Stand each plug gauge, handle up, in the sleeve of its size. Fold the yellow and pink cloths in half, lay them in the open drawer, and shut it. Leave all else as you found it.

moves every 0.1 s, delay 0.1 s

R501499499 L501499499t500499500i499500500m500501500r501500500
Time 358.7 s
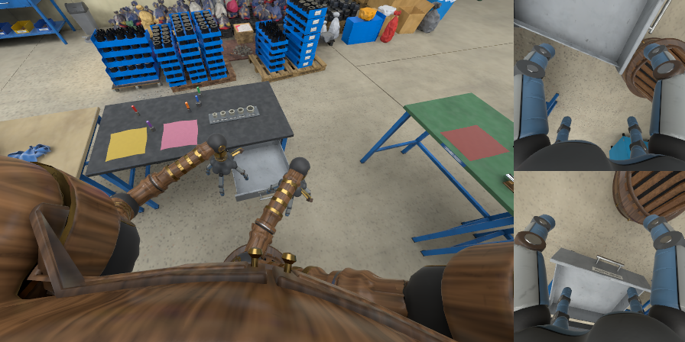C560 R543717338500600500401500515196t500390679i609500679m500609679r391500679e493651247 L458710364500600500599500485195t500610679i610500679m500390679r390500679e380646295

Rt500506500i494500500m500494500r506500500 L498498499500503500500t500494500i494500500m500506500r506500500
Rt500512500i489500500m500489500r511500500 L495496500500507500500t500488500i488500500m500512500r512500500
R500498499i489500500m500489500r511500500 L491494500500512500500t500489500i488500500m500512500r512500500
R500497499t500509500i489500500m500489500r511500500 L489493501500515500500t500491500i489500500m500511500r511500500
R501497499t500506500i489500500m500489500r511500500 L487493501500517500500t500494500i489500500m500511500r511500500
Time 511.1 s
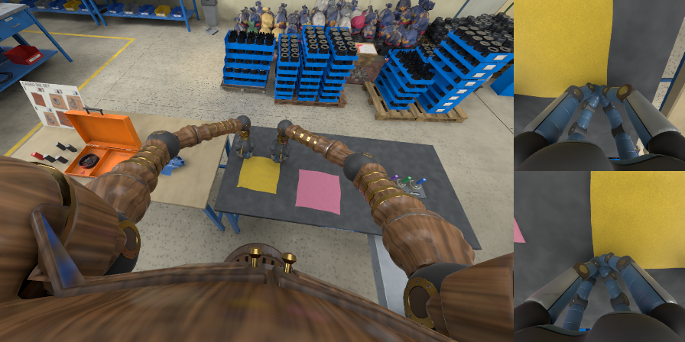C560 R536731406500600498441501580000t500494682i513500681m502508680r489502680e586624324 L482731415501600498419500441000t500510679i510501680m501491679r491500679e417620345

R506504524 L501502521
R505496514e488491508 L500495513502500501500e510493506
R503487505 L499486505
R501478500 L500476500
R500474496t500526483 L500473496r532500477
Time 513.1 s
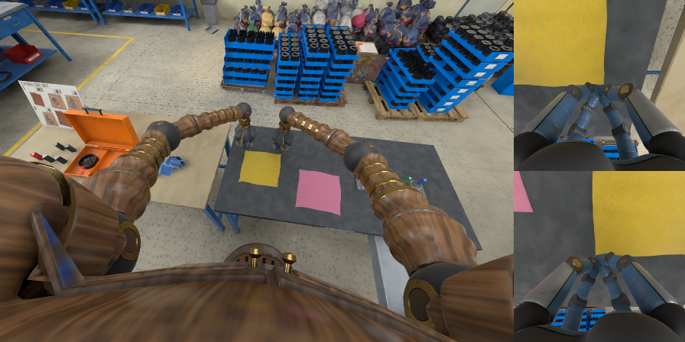C560 R537719415500600500441500580000t500491680i513499681m501509680r488501680e586617327 L483719422500600500419500441004t500512679i511500680m500488679r489500680e418613347

R500499494t500482502i516502501m499519502r483499501 L499499495t500518502i519499502m500481502r481500502
R501499492t500460501i537502500m499541502r461499501 L498499493t500541503i541499502m500463502r460500502
R501499491500500499500t500456501i539502499m500543502r458500500 L498499492t500540500i544500500m500463500r451500502
R501499491t500470498i528500498m500527498r470500498 L498499491500500501500i530500498m500472498r468500498e500499501
R501500490t500487497i517500498m500518498r484500498 L497500491t500511497i516500498m500482498e499498501
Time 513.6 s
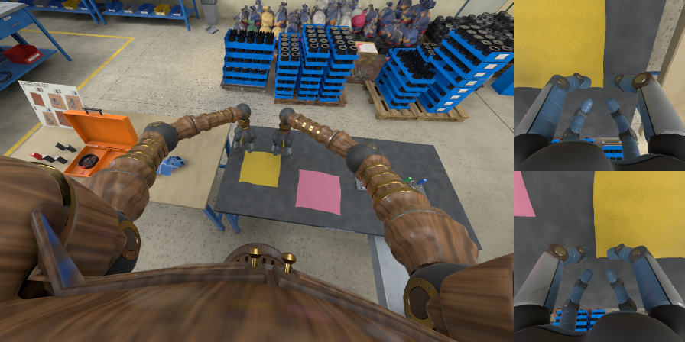C560 R537719412501600500441500580063t500457682i540501681m501539681r459500681e588617326 L482719420500600500419500441065t500546682i541499681m500461681r458500682e415614346

R501500489e503500499 L497500490i506500499
R501499488500500499500 L497499489m500495500
R501499488m500502500 L497499488500500501500
R501500486 L496500487r501500500
R501500485i499499500r501500500 L496500487500500501500t500499500i499501500m500501500
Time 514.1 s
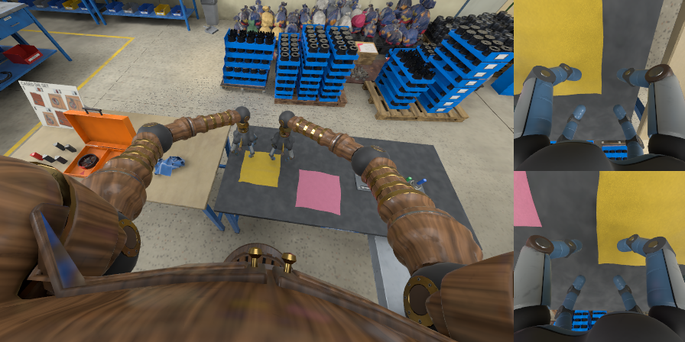C560 R537719407502600500441501580093t500444679i557501679m501556679r444500679e593619323 L480719415498600500419499441093t500556679i557499679m500443679r443500679e411614345

R501500485500500499500 L496500487
R501500485 L496500486501500501500
R501500485 L496500486
R501500484499500499500 L496500486500500501500
R502500485e504500499 L496499486
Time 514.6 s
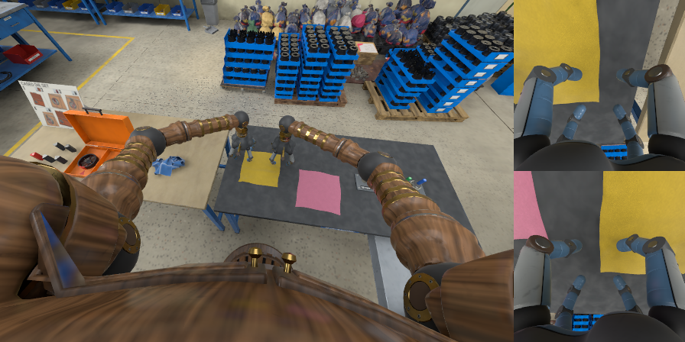C560 R538720399503600501441501580093t500444679i556500679m501556679r444500679e599621319 L478720408497600502419498441092t500556679i556500679m500444679r444500679e404615342

R501500486500500499500 L496500486500500501500
R501500486500500499500 L495501486e495500498
R501502485 L496502486500500501500
R501504486500500499500 L496503488
R501505487 L497506489500500501500
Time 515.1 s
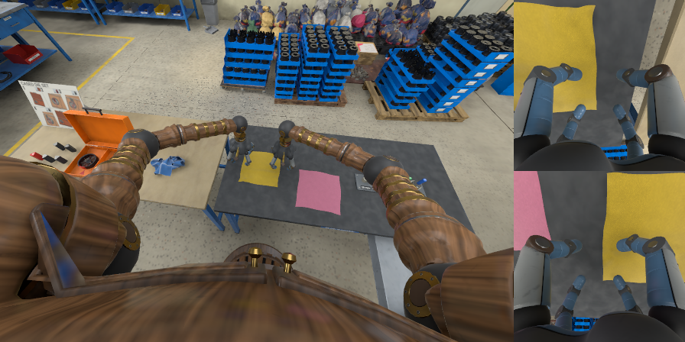C560 R538720392505600500441503580093t500444679i556500679m501556679r444500679e604622317 L475720401495600502419498441092t500556679i556500679m500444679r444500679e399616340

R501507489 L498507491
R501508491 L498508493500500501500
R501508494 L498508494
R501508496500500499500 L499508495
R500508497 L499508497
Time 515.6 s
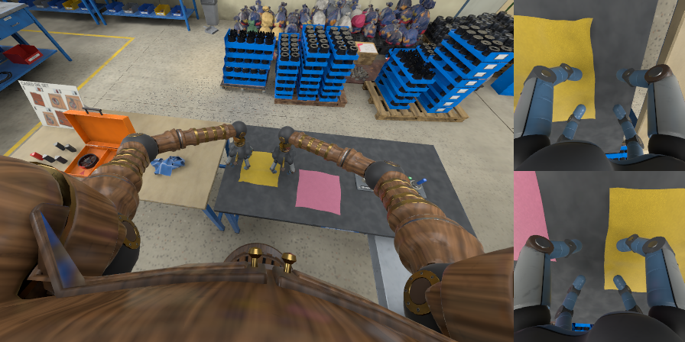C560 R539724387506600500441503580093t500444679i556500679m501556679r444500679e605625314 L473725397494600502419496441092t500556679i556500679m500444679r444500679e398618338

R500507497500500500500 L499507498
R500506498 L500506498
R500506498 L501505498
R500505498 L501504499
R501504499 L500503499
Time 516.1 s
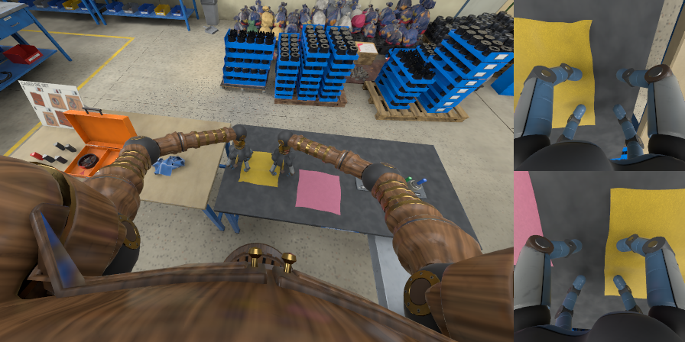C560 R539729386506600500441504580093t500444679i556500679m501556679r444500679e603627313 L473729396494600502419496441092t500556679i556500679m500444679r444500679e399620337

R501503499 L500502499
L500501499
R500500499
hold
hold
hold
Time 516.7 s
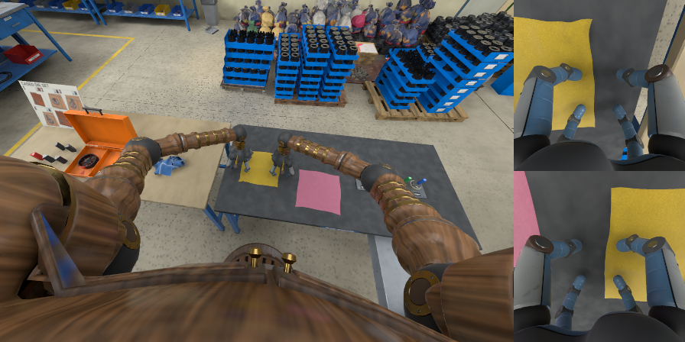C560 R539730386506600500441504580093t500444679i556500679m501556679r444500679e603628313 L473730396494600502420496441092t500556679i556500679m500444679r444500679e399621337

hold
Ri500501500
L500501499
R500500499
R500501499 L500501499
hold
L500502499
Ri501501501m500499500
hold
Li501499501
Rm500500499
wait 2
R500501500t500504500i495501500m500496500r506500500 L501501500t500495500i496500500m500505500r505500500
R499501501i495500500 L503501501
R498501502t500504500 L503501502i496499500m500505500r505500500
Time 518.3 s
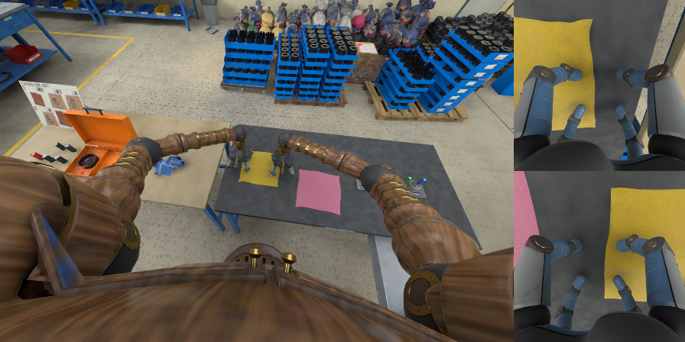C560 R539731386506600500441504580091t500444679i555499679m500555678r445500679e602628313 L473731397495600501419496441090t500555679i555501679m500445679r445500679e400621337

R499501503t500504500i495501500m500496500r506500500 L503501502t500495500i496498500m500505500r505500500
R499500503t500504500i495502500m500496500r505500500 L503501502i496497500m500505500r505500500
R499500503t500504500i495503500m500496500r505500500 L503501502t500496500i496497500m500505500r505500500
R499500503t500504500i495502500m500496500r506500500 L503501502t500496500i496497500m500505500r505500500
R499500503t500504500i495502500m500496500r505500500 L504501501t500496500i496497500m500505500r505500500
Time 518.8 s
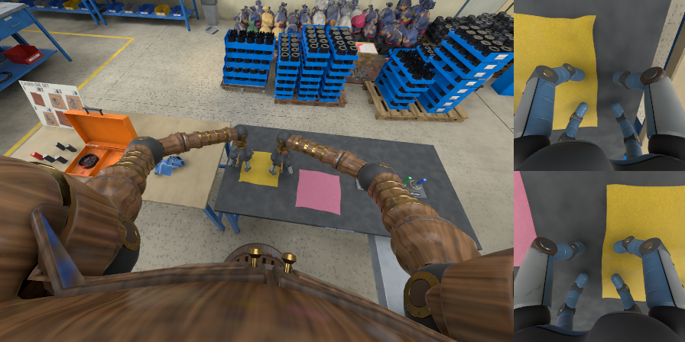C560 R537731388506600500440504580078t500451678i549498679m500549678r454500679e600628315 L475731398494600501419496441075t500547679i552503678m500453679r453500679e402621338

R498500502t500504500m500496500r506500499 L504501501t500496500i496497500m500504500r505500500
R498500502t500504500i496502500m500496500r506500499 L503501502t500496500i496497501m500504500r505500500
R498500502t500504500i496502500m500496500r505500500 L503501502t500496500m501504500r505500500
R498500502t500504500i496502500m500496500r504500500 L504501502t500496500i496497500m500504500r505500500
R498500502t500504500i496501500m500496500r504500500 L504502502t500496500i495496500m500504500r505500500
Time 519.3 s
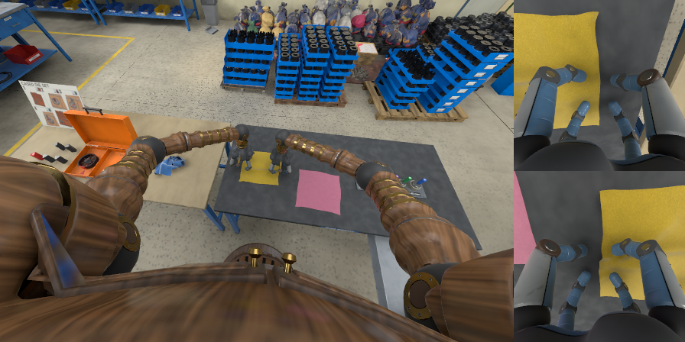C560 R536731389506600500441504580066t500458678i543499678m500543678r462500678e599628316 L476731399494600501419496441062t500541679i548504679m500459679r460500679e403621338

R498500502t500504500i496501500m500496500r505500500 L504502502t500496500m500504500r505500500
R499500502t500504500i496501500m500496500 L503501502t500496500i496496501m500504501r505500500
R499500502t500504500m500496500r504500500 L503501501t500496500i497496501m500504501r505500500
R498500502t500504500i496501500m500496500r505500500 L504501501t500496501i496496501m500504501r505500500
R498500502t500504500m500496500r505500500 L504502502t500496500i496496500m500505500r505500500
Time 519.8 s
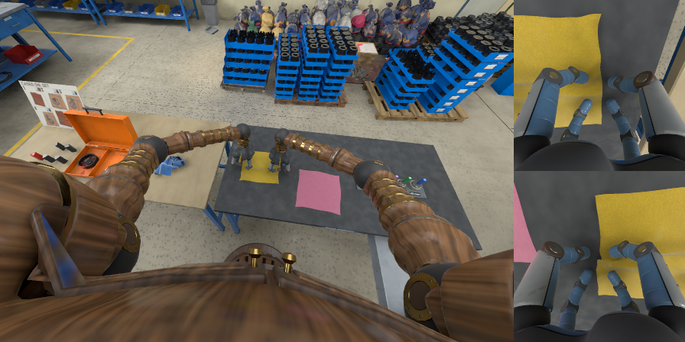C560 R535731391506600500441504580054t500464678i538499678m500538678r468500679e597627317 L478731400494600501419496441049t500535679i544504678m500466679r467500679e405622339

R498500502t500504501i497501501m500496501r505500500 L504502502t500495500i496496500m500505500r505500500
R498500502t500504501i497501501m500496501r505500500 L504502501t500494500i496496501m500505500r505500500
R498500502t500504500i497501501m500496500r505500500 L504501501i496496501m500504500r505500500
R498500502t500506500i496502500m500495500r505500500 L503501502t500495500i496496501m501504500r505500500
R498501502t500506500i495502500m500495500r505500500 L503502502t500495500i496496500m501505500r505500500
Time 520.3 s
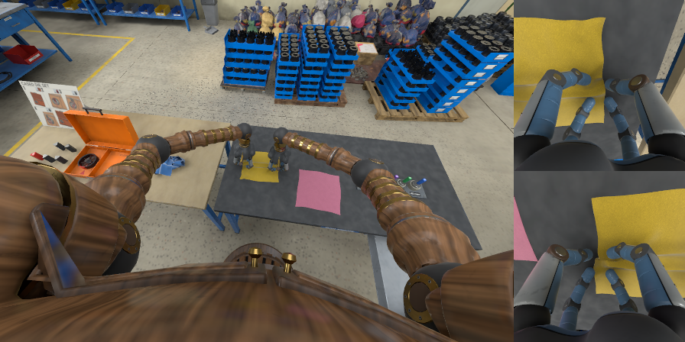C560 R534731393506600500441504580042t500470679i533498679m500531679r475500679e595627318 L480731401494600501419496441034t500527679i538504678m499474679r474500679e407622340

R498501502t500505500i495502500m500495500r505500500 L503502502t500495500i495495500r506500500
R498500501t500506500i496501500m500495500r505500500 L504502502t500495500m500505500r506500500
R499500501t500506500i496501500m500495500r506500500 L504501502t500495500i496496501m500504501r506500500
R499500502t500505500i496501500m500495500r506500500 L504501502t500495500i497496501m500504501r506500500
R499500502t500506499i496501500m500495500r506500499 L503501501t500495500i497496501m500504501r506500500
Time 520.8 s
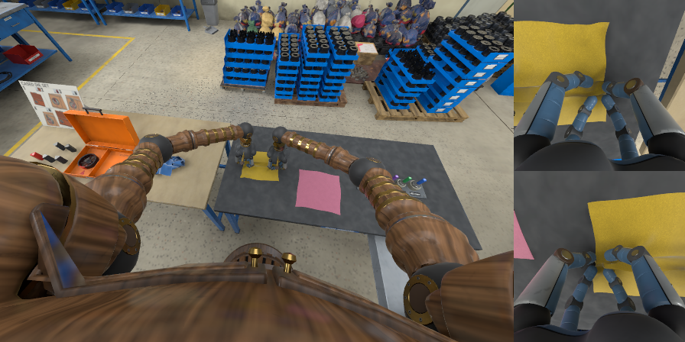C560 R532731394506600500441504580026t500479679i527499678m500524679r481500679e593627319 L481731402494600501419496441019t500520679i532504678m500481678r481500679e409622341

R499500501t500506499i496501500m500495500r506500499 L502501501t500494499i496496500m500505500r506500499
R500500501t500505500i496501500m500495500r506500500 L501501502t500494499i496496500m500505500r507500499
Rt500504500i496501500m500495500 Lt500495500i496497500m500505500r507500499
R501500500t500504500i495501500m500495500r505500500 L501501500t500495500i496498500m500505500r504500499
Rt500505500i495501500m500495500r508500501 Lt500494499i496499500m499506499r502500498
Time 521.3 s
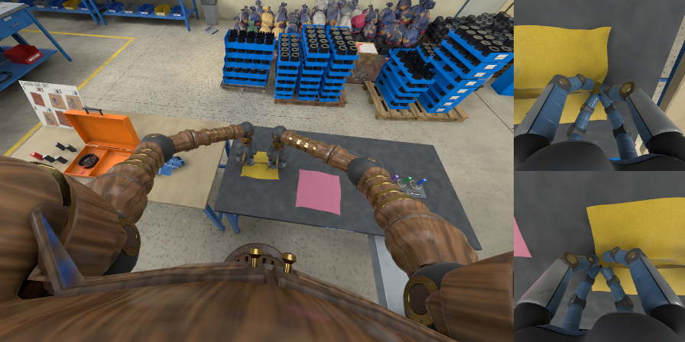C560 R532731395506600500441504580012t500486679i523499679m500517679r489500680e592626319 L482731403494600502419496441006t500514679i528501679m501487679r487500680e410621341

Rt500505500i494501500m500494500 Lt500498498i495499500m499507500
Rt500506499i493501499m500493499 Lt500499499m499508501
Rt500508499i497501498m500493499r502500497 Li495499500m499508500
Rt500509499m500491500r502500496 Li494499500
Rt500510498m500490500 Li494500499r503500499
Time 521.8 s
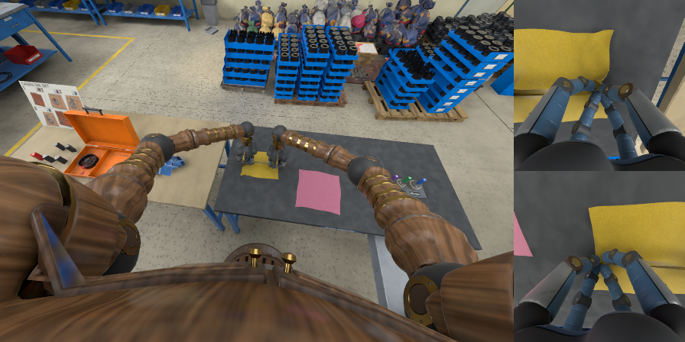C560 R532730395506600500441504580005t500488681i521500681m500513681r491500683e592626320 L482730404494600502419497441000t500512680i524500679m500494682r486500680e410621341

Rt500509498m500490499 Li494500499
Rt500512494i490500496m500489492r516499494 Lt500498499i497500499
Rt500518490i483500492m499482486r526500489 Lt500493496i490500495m500511494r511499494
Rt500523487i477500488m499475481r533499484 Lt500488493i482500490m500520489r519499489
R499502498i480500489r530499483 Lt500484491i477500487m500526485r524499485
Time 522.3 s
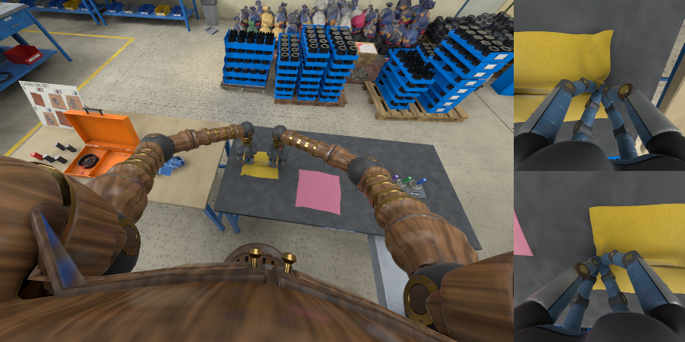C560 R532730396506600500441503580000t500492682i517500678m501509682r490501683e592626320 L483730404494600502419497441000t500511679i521500680m500495682r486501680e410621341

Rt500521488 L499501499
Rm499473483r530498482 Lt500486492
R500502499 L499501499
hold
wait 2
R499492499 L499491499
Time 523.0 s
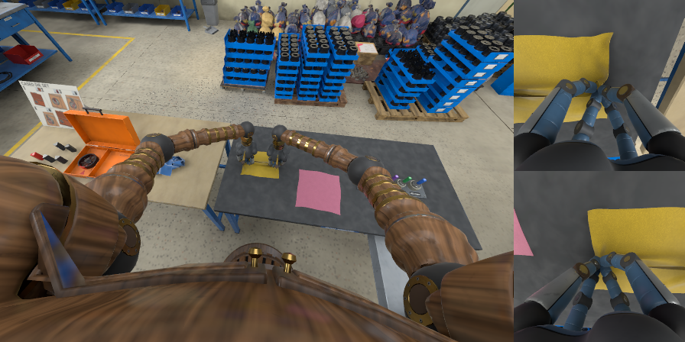C560 R532730395506600500441504580000t500493682i513501677m502510682r490502684e592626320 L483731403494600502419497441000t500510679i520500679m501496681r488501679e410621341

R499480499e505491504 L500479498500500500500e495489505
R500465499500500502500m498473483e513487504 L500464499500500498500e488483506
R501454498500500504500e519485502 L499453499499500496500e483482504
R503449498500500505500e521485501 L498448498498500495500e481482503
R503448499500500506500e520485500 L498448499498500495500e483482502
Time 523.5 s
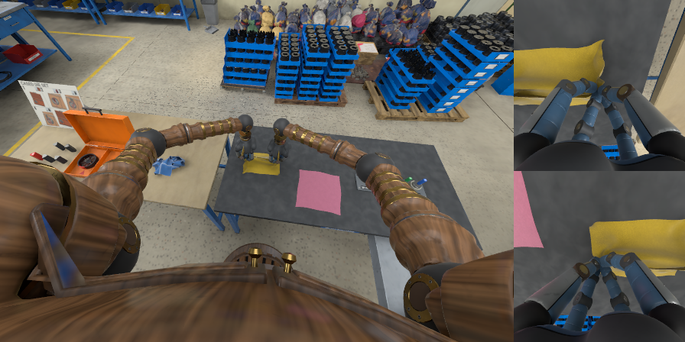C560 R532716395503600501441501581000t500493682i513500676m502510682r490502684e599621319 L482717402497600502419499441000t500510679i519500679m501496681r488501679e404615342

R503455499499500506500e516487500 L498455500498500495500e487485502
R503465499499500504500 L499465500498500496500e491488502
R502481499499500502500 L499480500
hold
hold
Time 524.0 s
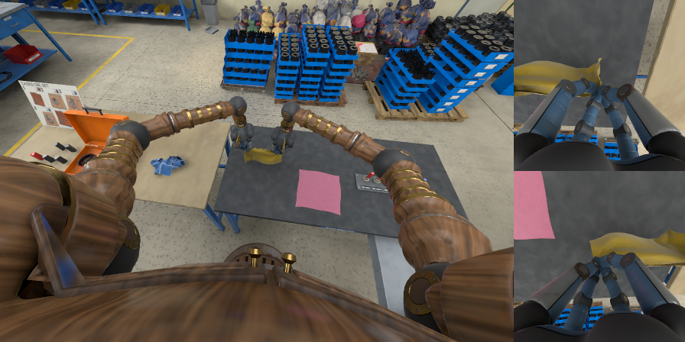C560 R532695395495600501441496581000t500494682i513500677m502509682r490502684e608615319 L482695403505600500419504441000t500510679i520500679m501496681r488501679e395607342

hold
hold
hold
hold
R501499499
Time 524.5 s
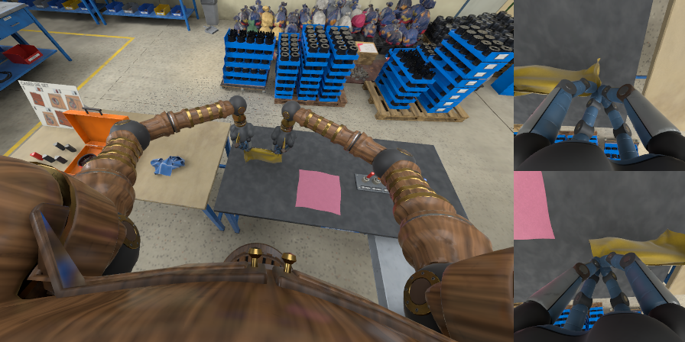C560 R532695395495600501441497581000t500494682i513500677m502509682r490502684e608615319 L482695403505600499419503441000t500510679i520500679m501496681r488501679e395607342

hold
hold
hold
hold
hold
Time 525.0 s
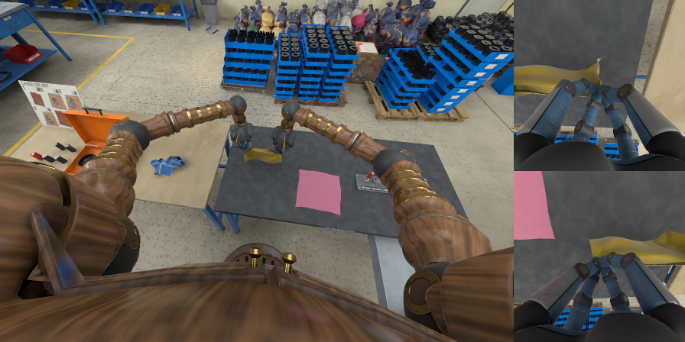C560 R532695395495600500441497581000t500494682i513500677m502509682r490502684e608615319 L482696403505600499419503441000t500510679i520500679m501496681r488501679e395607342

hold
hold
hold
hold
hold
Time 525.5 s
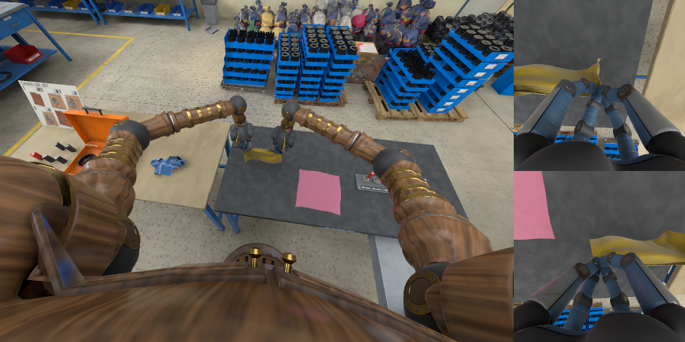C560 R532695395495600500441497581000t500494682i513500677m502509682r490502684e608615319 L482696403505600499419503441000t500510679i520500679m501496681r488501679e395607342

hold
hold
B498497500
B495492500
B491487500
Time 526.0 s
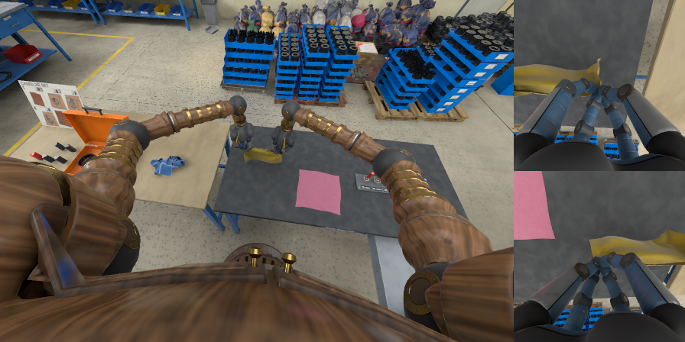C560 R532695395495600500441497581000t500494682i513500677m502509682r490502684e608615319 L482696403505600499419503441000t500510679i520500679m501496681r488501679e396607342

B488481500
B485476500
B482471500
L501499499500500500500 B478467500
B475462500
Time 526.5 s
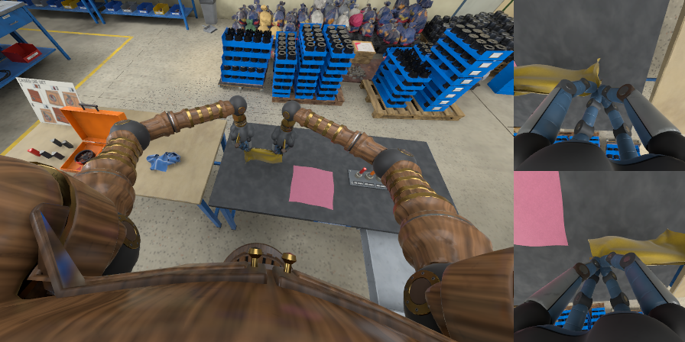C560 R533695395495600500441497581000t500494682i513500677m502509682r490502684e609615318 L482695402505600499419503441000t500510679i520500679m501496681r488501679e396607342

B473458500
B471455500
B469452500
B467448500
B465446500
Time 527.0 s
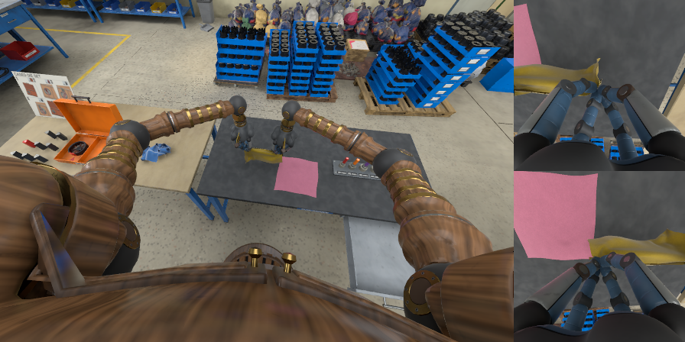C560 R533695395495600500441497581000t500494682i513500677m502509682r490502684e608615319 L482695403505600499419503441000t500510679i520500679m501496681r488501679e395607342

B464444500
B463442499
B462441500
B461440500
B461440500
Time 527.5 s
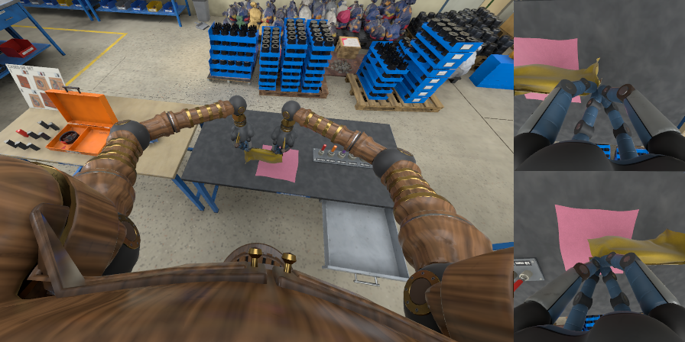C560 R532695395495600501441497581000t500494682i513500677m502509682r490502684e608615319 L482696403505600499419503441000t500510679i520500679m501496681r488501679e395607342

B461441500
B462442500
B463442500
B464444500
B466447500
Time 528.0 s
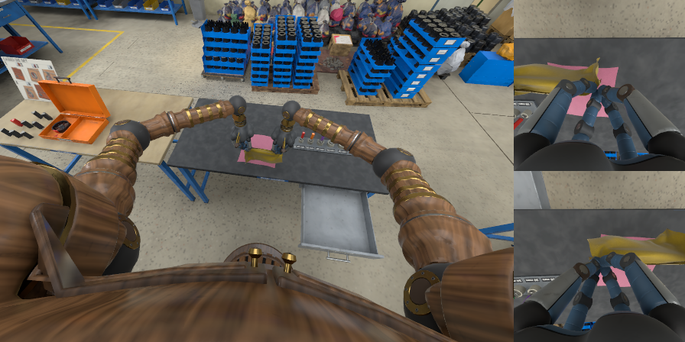C560 R532695395495600501441497581000t500494682i513500677m502509682r490502684e608615319 L482695403505600499419503441000t500510679i520500679m501496681r488501679e395608342

B468449500
B469452500
B471456500
B474459499
B476463500
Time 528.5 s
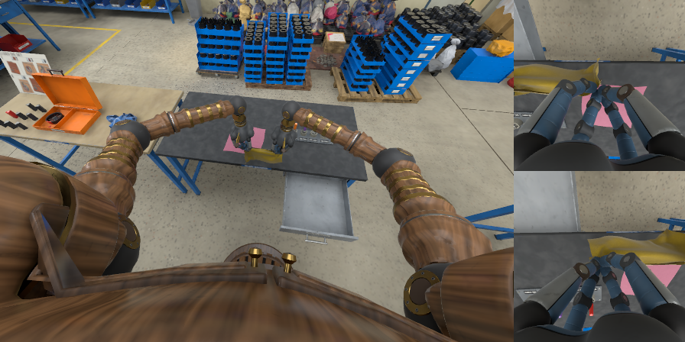C560 R532695395495600501441496581000t500494682i513500677m502509682r490502684e607615319 L482695403505600499419503441000t500510679i520500679m501496681r488501679e395608342

B479468500
B483473500
B486478500
B488483500
B492488500
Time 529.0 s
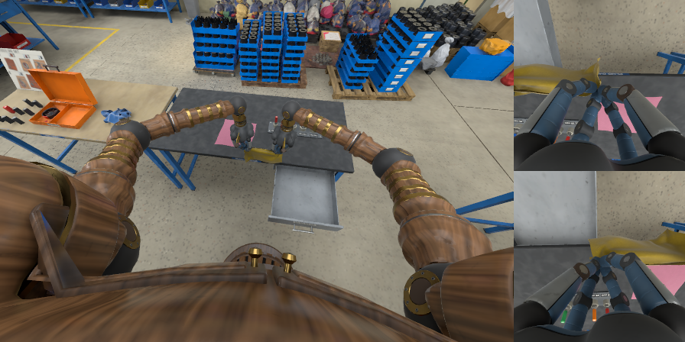C560 R532695396495600501441496581000t500494682i513500677m502509682r490502684e607615320 L482695403505600499419503441000t500510679i520500679m501496681r488501679e395608343

B496493500
hold
hold
hold
hold
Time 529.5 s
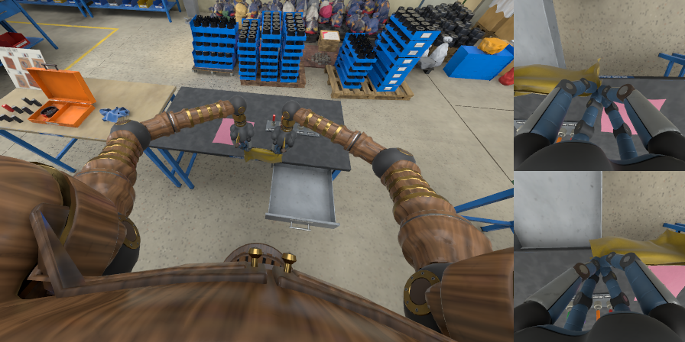C560 R532696395495600500441497581000t500494682i513500677m502509682r490502684e608615319 L482696403505600499419503441000t500510679i520500679m501496681r488501679e395607342

hold
hold
hold
hold
hold
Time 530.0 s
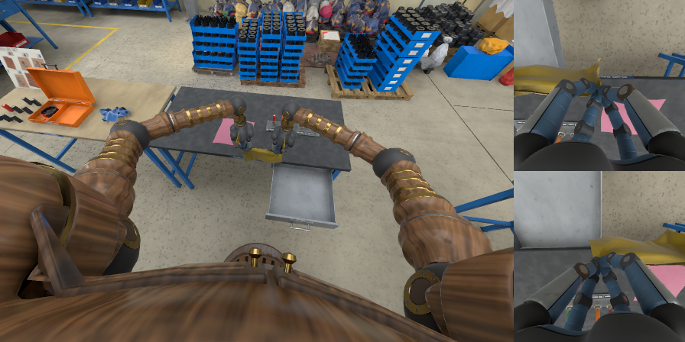C560 R532695395495600501441497581000t500494682i513500677m502509682r490502684e608615319 L482695403505600499419503441000t500510679i520500679m501496681r488501679e395607342

hold
hold
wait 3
R505501486 L505501486
R510502472 L510502472
R515503460 L514503461
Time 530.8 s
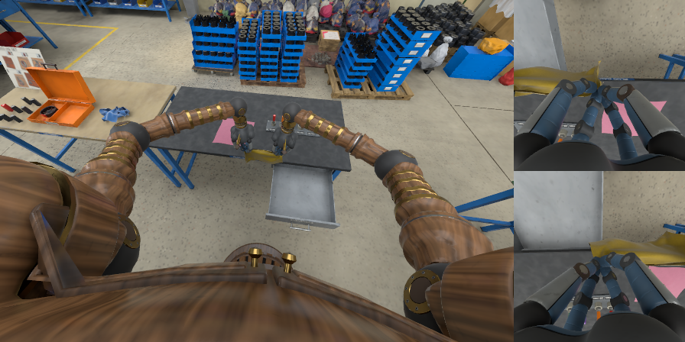C560 R534696391495600501441497581000t500494682i513500677m502509682r490502684e610616317 L483696398505600499419503441000t500510679i520500679m501496681r488501679e395608341

R517505453e527512473 L516504454e497510493
R518506451e528511471 L517505451e499510494
R518506451e526511469 L517505452e501512494
R518506452e524510467 L516506452e503514494
R518506452e523509466 L516506452e504513494
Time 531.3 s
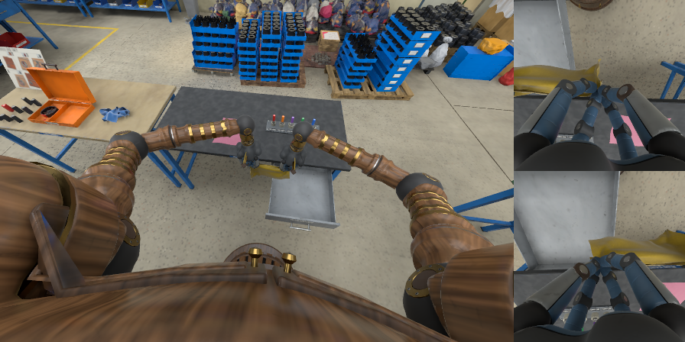C560 R542699367495600502441495581000t500494682i513500677m502509682r490502684e625623301 L492699374505600500419504441000t500510679i520500679m501496681r488501679e392614337

R518507450e523507466 L517506451e506514494
R518506450 L516506451e507514495
R518506451 L516506451e509515495
R517506451 L516506451e511515495
R517506451 L517506451e513516495
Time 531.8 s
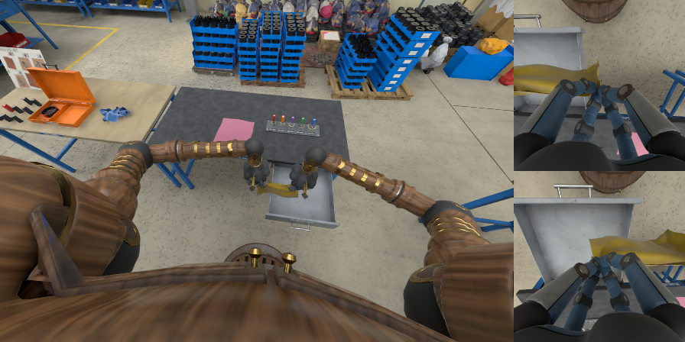C560 R552702340495600502441495581000t500494682i513500677m502509681r490503684e639627280 L501702348505600499420504441000t500510679i519500679m501496681r488501679e394622334

R517506451 L517506451500500500500e515517495
R518506451 L517506451e516517495
R517506452 L516506452
R517507453 L517507452
R519509453 L519509453499500500500
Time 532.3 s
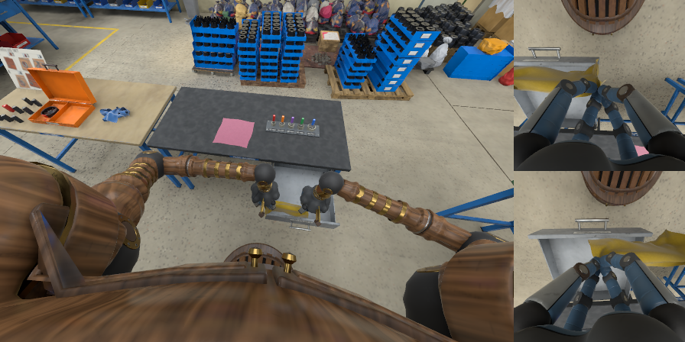C560 R561706313495600502441496581000t500494682i513500677m502509681r490503684e650625257 L511706321505600500420504441000t500510679i519500679m501496681r488501679e402632331

R523513457 L522514457
R527518461 L526519462
R530524467 L529524468
R531527474 L531527474
R532530486 L532530486e533515491
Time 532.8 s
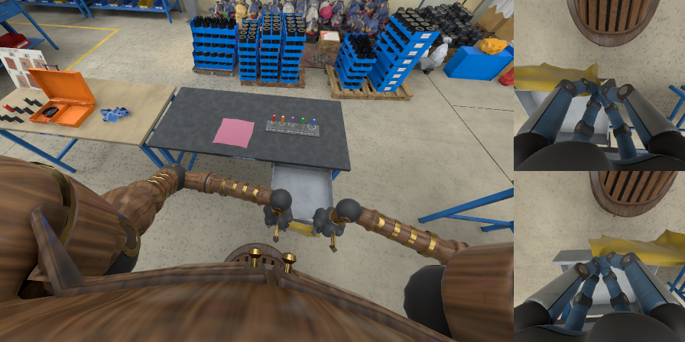C560 R578718291495600501441496581000t500494682i513500677m502509681r490503684e659615230 L527718299504600499420503441000t500510679i519500679m501496681r488501679e422647324

R531531499 L530532500e529510494
R523526520 L521527522e518503500
R513520538 L512520540e507496506
R507518546 L507518548e504493509
R505519546 L505519548e505494508
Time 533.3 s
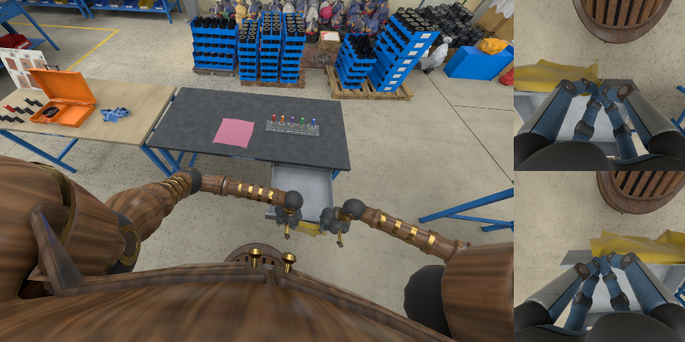C560 R588732302495600500441497581000t500494682i513500677m503509681r490503684e658615234 L537732309504600498419502441000t500510679i519500679m501496681r488501679e431648324

R506523543 L505523545e507495506
R506528539 L505528542e510497504
R505531537 L505531541e513498503
R505532537 L504532540e516499502
R504531538 L504530541e519498502
